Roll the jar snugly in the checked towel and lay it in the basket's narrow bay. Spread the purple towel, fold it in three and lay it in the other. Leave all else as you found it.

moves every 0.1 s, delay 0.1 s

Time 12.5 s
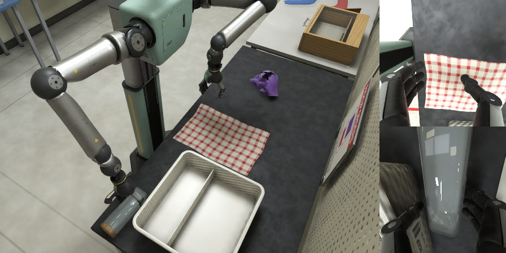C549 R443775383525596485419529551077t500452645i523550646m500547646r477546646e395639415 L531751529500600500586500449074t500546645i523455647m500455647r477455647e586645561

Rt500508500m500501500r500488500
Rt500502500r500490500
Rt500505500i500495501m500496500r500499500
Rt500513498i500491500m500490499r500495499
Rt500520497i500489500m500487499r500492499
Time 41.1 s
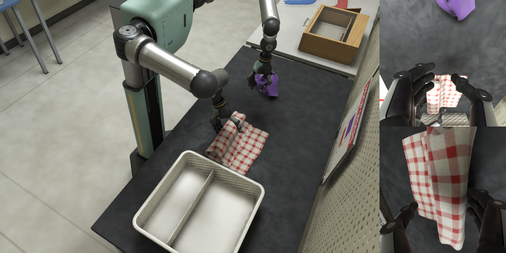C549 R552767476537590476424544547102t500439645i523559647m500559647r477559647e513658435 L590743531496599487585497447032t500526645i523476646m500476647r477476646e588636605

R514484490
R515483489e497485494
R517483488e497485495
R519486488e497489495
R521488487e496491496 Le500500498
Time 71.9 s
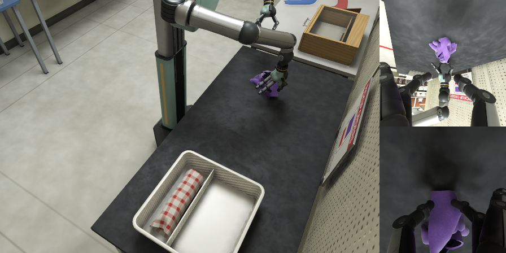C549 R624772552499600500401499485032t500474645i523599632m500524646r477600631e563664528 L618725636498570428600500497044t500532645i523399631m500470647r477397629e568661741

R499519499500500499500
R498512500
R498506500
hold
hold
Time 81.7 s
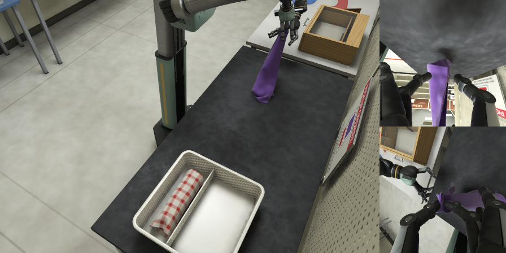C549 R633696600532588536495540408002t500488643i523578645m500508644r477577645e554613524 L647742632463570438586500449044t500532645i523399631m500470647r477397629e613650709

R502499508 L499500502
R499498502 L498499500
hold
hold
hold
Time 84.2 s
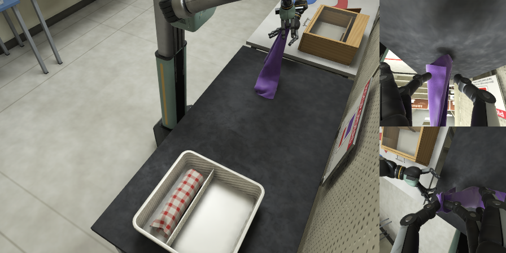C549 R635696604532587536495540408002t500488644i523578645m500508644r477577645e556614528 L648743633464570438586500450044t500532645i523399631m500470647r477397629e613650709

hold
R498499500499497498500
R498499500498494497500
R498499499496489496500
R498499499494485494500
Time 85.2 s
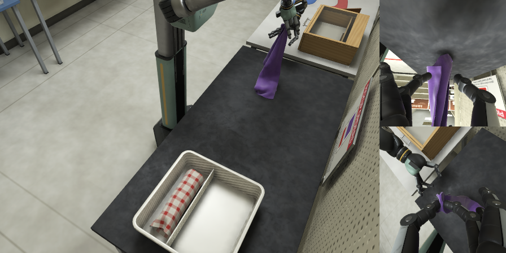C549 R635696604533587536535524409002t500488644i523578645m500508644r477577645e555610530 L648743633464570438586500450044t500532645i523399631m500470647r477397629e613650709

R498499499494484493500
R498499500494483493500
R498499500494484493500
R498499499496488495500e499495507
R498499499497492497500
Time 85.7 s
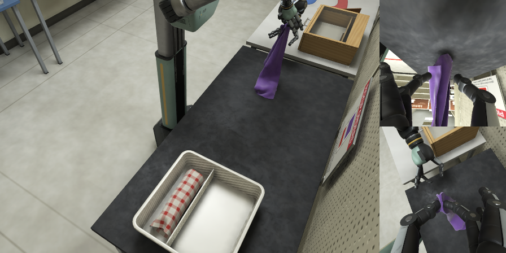C549 R635696604533587536563508422002t500488644i523578645m500508644r477577645e554607532 L648743633464570438586500450044t500532645i523399631m500470647r477397629e613650709

R498499499498496498500
hold
hold
hold
hold
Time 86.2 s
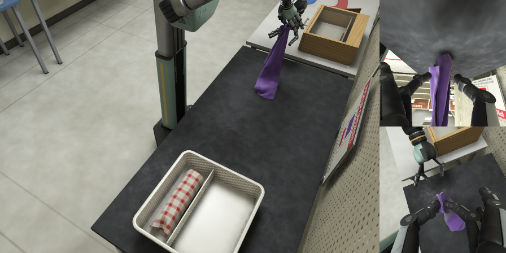C549 R634696604533587536567505426002t500488644i523578645m500508644r477577645e553605533 L648743633464570438586500450044t500532645i523399631m500470647r477397629e613650709

hold
hold
hold
hold
hold
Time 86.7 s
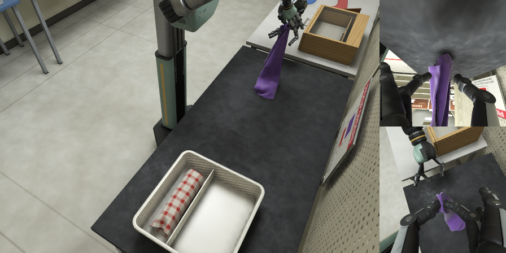C549 R634696604533587536567505426002t500488644i523578645m500508644r477577645e553605533 L648743633464570438586500450044t500532645i523399631m500470647r477397629e613650709

hold
hold
hold
hold
hold
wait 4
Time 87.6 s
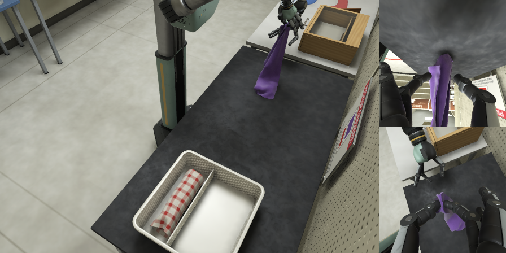C549 R634696604533587536567505426002t500488644i523578645m500508644r477577645e553605533 L648743633464570438586500450044t500532645i523399631m500470647r477397629e613650709

hold
hold
hold
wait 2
L497500494500503500500
L495502487500507500500
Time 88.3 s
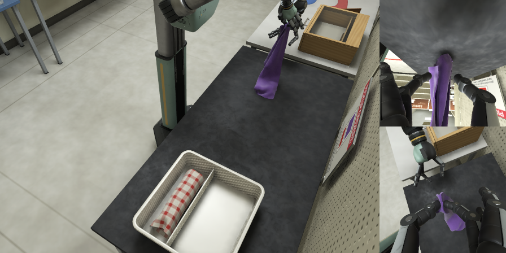C549 R634696604533587536567505426002t500488644i523578645m500508644r477577645e553605533 L648743633464570438586500450044t500532645i523399631m500470647r477397629e613650709

L492505478500512500500
L489507471500516499500
L487508467500518499500
L488507467500518500500
L488507467500518500500e518508448
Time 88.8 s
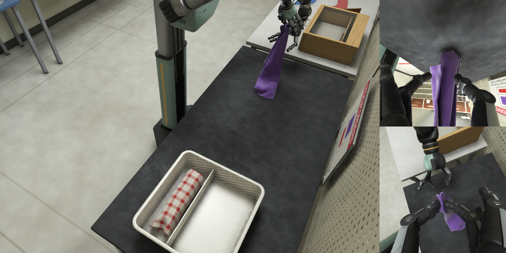C549 R635696603533587536567505426002t500488644i523578645m500508644r477577645e553605533 L644746621450570448572500430044t500532645i523399631m500470647r477397629e622650693

L488507469500517499500e513507449
L489505475500513499500e509505459
L493502484500508500500e505502470
L495501493500504500500
L498499498
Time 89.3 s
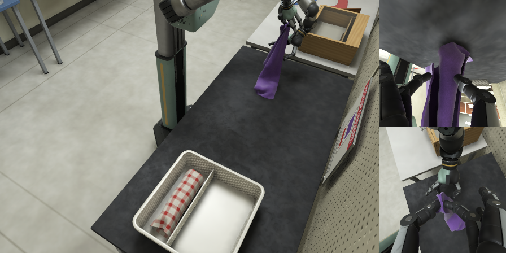C549 R634696603533587536567505426002t500488644i523578645m500508644r477577645e553605534 L638750607438569463551500414044t500532645i523399631m500470647r477397629e628652671

hold
hold
hold
hold
hold
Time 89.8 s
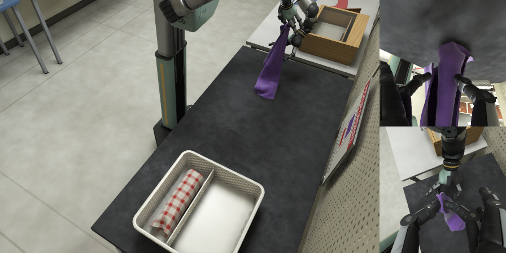C549 R634696604533587536567505426002t500488644i523578645m500508644r477577645e553605534 L638750607438570464550499413044t500532645i523399631m500470647r477397629e628652670

hold
hold
hold
hold
R498499503 L500498504501502499500
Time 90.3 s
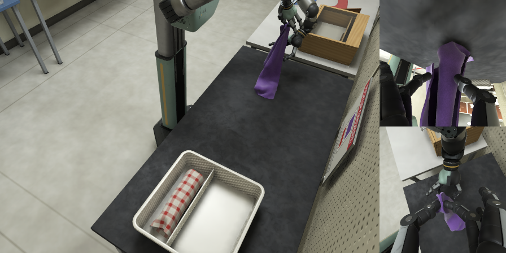C549 R634696604533587536567505426002t500488644i523578645m500508644r477577645e553605534 L638750607438570464550499413044t500532645i523399631m500470647r477397629e628652671

R498499507 L501497509501503499500
R499499512 L503495515501505498500e502498493
R499498516 L504493521501507497500e500497493
R499498519 L505492524502508497500e500495490
R499499519 L505493524502508497500e502495490
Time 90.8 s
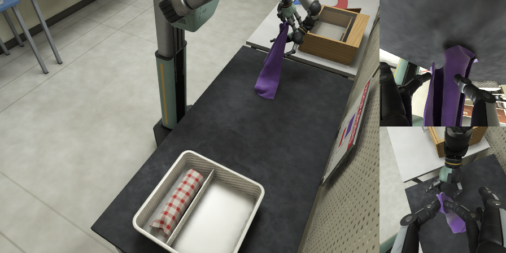C549 R635696610533587536567505426002t500488644i523578645m500508644r477577645e554605537 L641748615438572470542499409044t500532645i523399631m500470647r477397629e628650670

R498499518 L505493523502508497500e501496489
R499498516 L504493523502508497500
R499499513 L503494517502506497500
R498499509 L501496511501504498500
R498499504 L500498506501503499500
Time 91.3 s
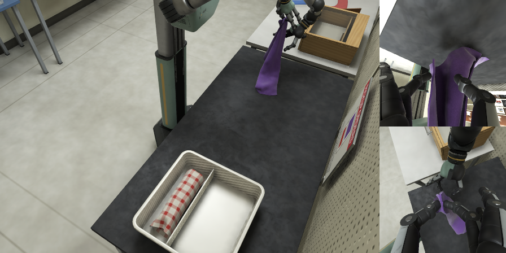C549 R635696619533587536567505426002t500488644i523578645m500508644r477577645e556606544 L644745626438576480530500405045t500532645i523399631m500470647r477397629e628646668

hold
hold
hold
L497499500
hold
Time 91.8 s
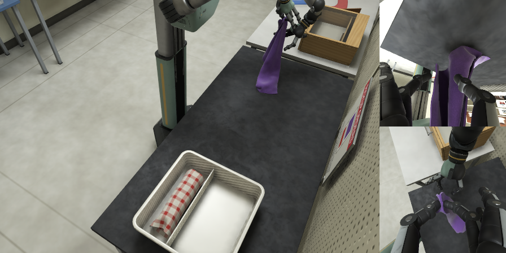C549 R635696619533587536567505426002t500488644i523578645m500508644r477577645e557606545 L644745627438577482528500404045t500532645i523399631m500470647r477397629e628645667

hold
hold
hold
hold
hold
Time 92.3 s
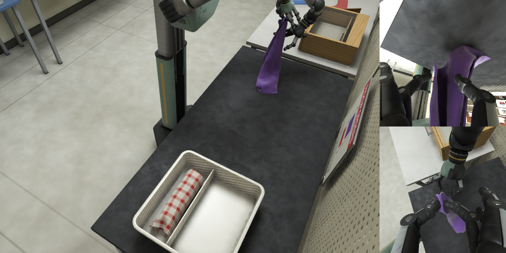C549 R635696619533587536567505426002t500488644i523578645m500508644r477577645e557606545 L644745627438577482528500404045t500532645i523399631m500470647r477397629e628645667

hold
hold
hold
hold
hold
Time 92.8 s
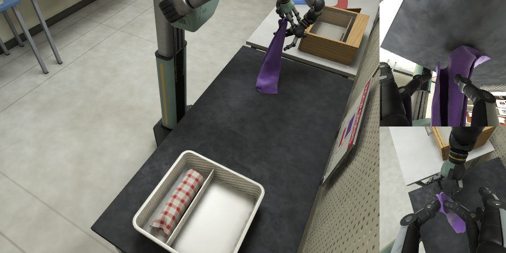C549 R635696619533587536567505426002t500488644i523578645m500508644r477577645e557606545 L644745627438577482528500404045t500532645i523399631m500470647r477397629e628645667

hold
hold
hold
hold
hold
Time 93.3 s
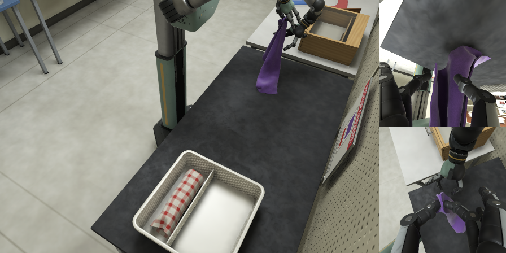C549 R635696619533587536567505426002t500488644i523578645m500508644r477577645e557606545 L644745627438577482528500404045t500532645i523399631m500470647r477397629e628645667

hold
hold
hold
hold
hold
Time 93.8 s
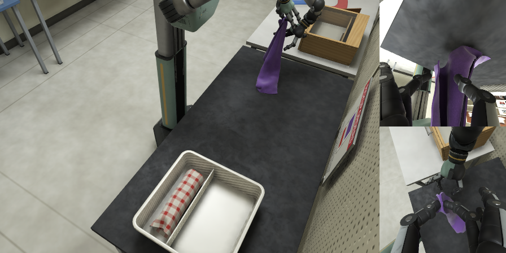C549 R635696619533587536567505426002t500488644i523578645m500508644r477577645e557606545 L644745627438577482528500404045t500532645i523399631m500470647r477397629e628645667

hold
hold
hold
hold
hold
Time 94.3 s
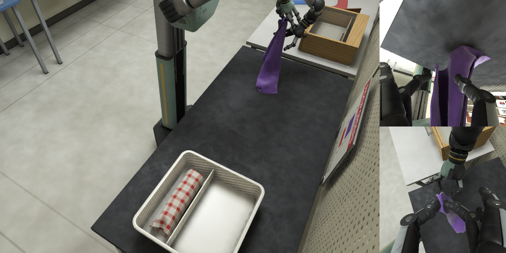C549 R635696619533587536567505426002t500488644i523578645m500508644r477577645e557606545 L644745627438577482528500404045t500532645i523399631m500470647r477397629e628645667

hold
hold
hold
hold
hold
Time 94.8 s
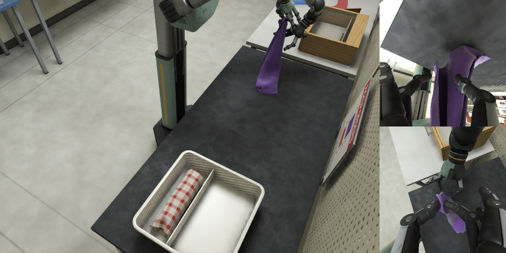C549 R635696619533587536567505426002t500488644i523578645m500508644r477577645e557606545 L644745627438577482528500404045t500532645i523399631m500470647r477397629e628645667

hold
hold
hold
hold
hold
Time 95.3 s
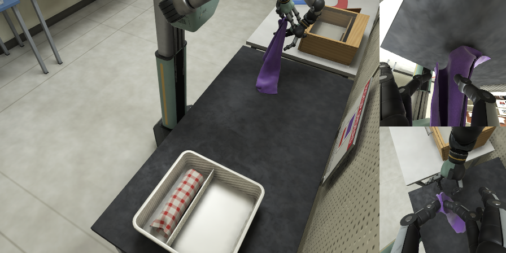C549 R635696619533587536567505426002t500488644i523578645m500508644r477577645e557606545 L644745627438577482528500404045t500532645i523399631m500470647r477397629e628645667

hold
hold
hold
hold
hold
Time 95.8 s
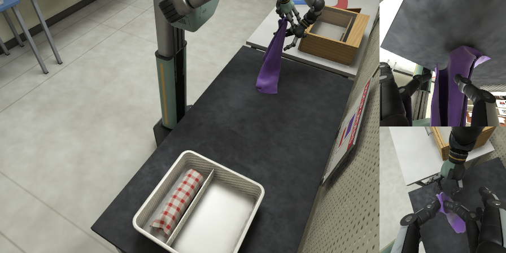C549 R635696619533587536567505426002t500488644i523578645m500508644r477577645e557606545 L644745627438577482528500404045t500532645i523399631m500470647r477397629e628645667

hold
hold
hold
hold
hold
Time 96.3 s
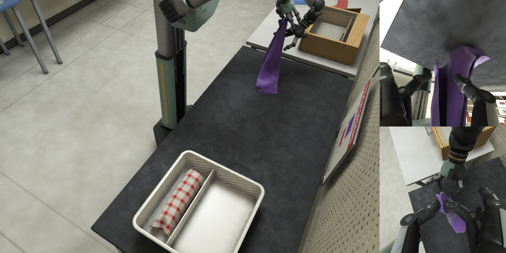C549 R635696619533587536567505426002t500488644i523578645m500508644r477577645e557606545 L644745627438577482528500404045t500532645i523399631m500470647r477397629e628645667

hold
hold
hold
hold
hold
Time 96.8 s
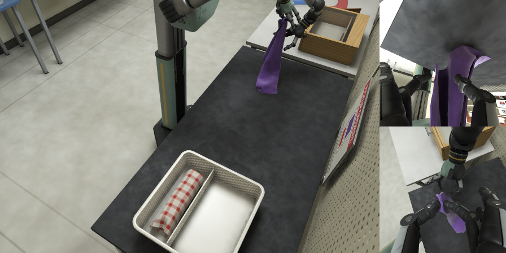C549 R635696619533587536567505426002t500488644i523578645m500508644r477577645e557606545 L644745627438577482528500404045t500532645i523399631m500470647r477397629e628645667

hold
hold
hold
hold
hold
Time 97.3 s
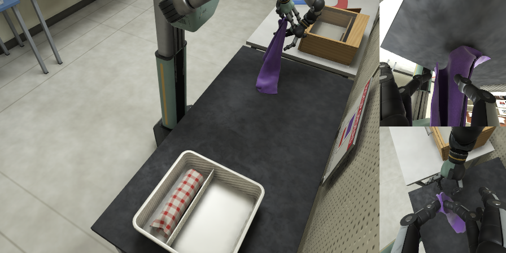C549 R635696619533587536567505426002t500488644i523578645m500508644r477577645e557606545 L644745627438577482528500404045t500532645i523399631m500470647r477397629e628645667

hold
hold
hold
hold
L496505502t500496500m500503500
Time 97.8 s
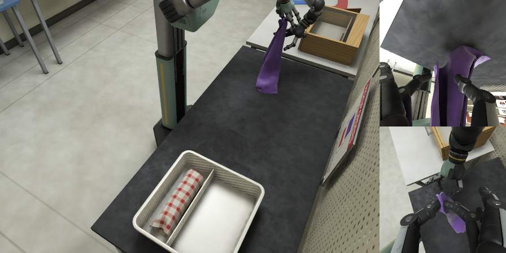C549 R635696619533587536567505426002t500488644i523578645m500508644r477577645e557606545 L644745627438577482528500404045t500532645i523399631m500470647r477397629e628645667

L492511504t500498500i500499499e499513502
L487515505t500494499i500501500m500509498r500503502e499515508
L484517504t500498500i500498498m500502500r500501500e500515511
L480513501t500497499i500498498m500503499e498509513
L478508497t500492498i500499499m500509498r500502502
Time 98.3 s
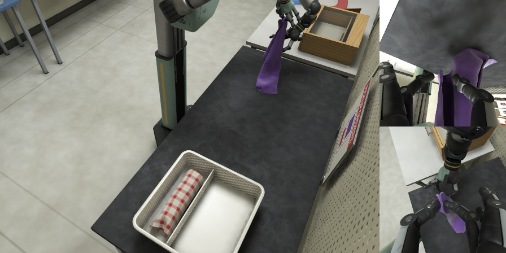C549 R635696619533587536567505426002t500488644i523578645m500508644r477577645e557606545 L639753629438577482528500404035t500528645i523401632m500475646r477399630e628650672

L482503496t500499500i500497497m500501500r500498499
L487502497i500496496m500498501r500499500
L493500498i500496496r500498499
Li500497498
hold
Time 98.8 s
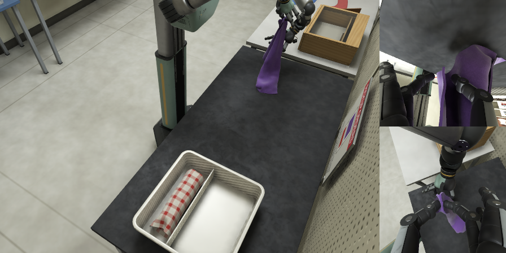C549 R635696619533587536567505426002t500488644i523578645m500508644r477577645e557606545 L632755628439577482528500404033t500526644i523402633m500476646r477397629e627651677

R498499500 L498499500i500496496
hold
hold
hold
hold
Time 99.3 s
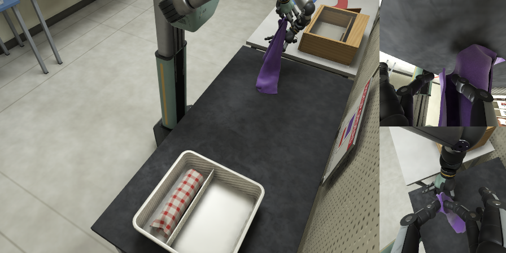C549 R635696619533587536567505426002t500488644i523578645m500508644r477577645e557606545 L632755628439577482528500404033t500526645i523398629m500475646r477399630e627651678

hold
hold
hold
hold
hold
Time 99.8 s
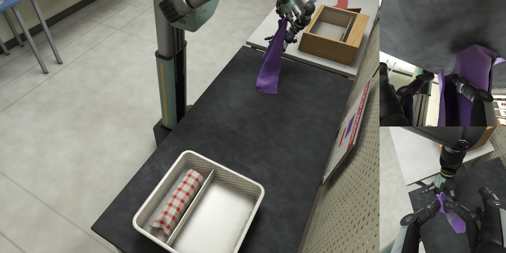C549 R635696619533587536567505426002t500488644i523578645m500508644r477577645e557606545 L632755628439577482528500404033t500526645i523398629m500475646r477399630e627651678

hold
hold
hold
hold
hold
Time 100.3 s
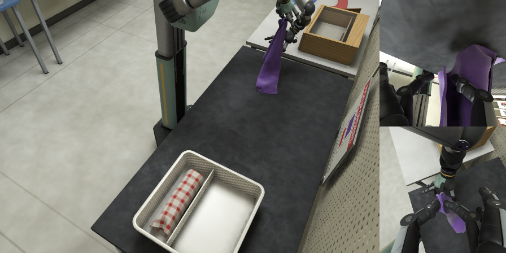C549 R635696619533587536567505426002t500488644i523578645m500508644r477577645e557606545 L632755628439577482528500404033t500526645i523398629m500475646r477399630e627651678

hold
Lt500498500m500502500
Lt500496500m500504500
hold
Lt500496500m500504500
Lt500496500m500504500
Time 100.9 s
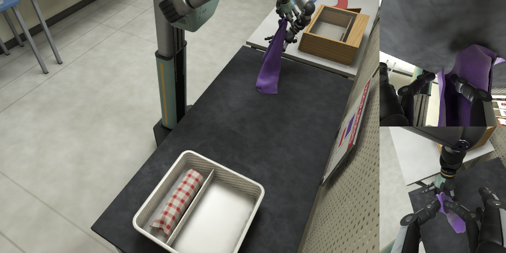C549 R635696619533587536567505426002t500488644i523578645m500508644r477577645e557606545 L632755628439577482528500404028t500524645i523398629m500478646r477399630e627651678

Lt500496500m500504500
Lt500496500m500504500
Lt500496500m500504500
Lt500496500m500504500
Lt500496500m500504500
Lt500496500m500504500
Lt500496500m500504500
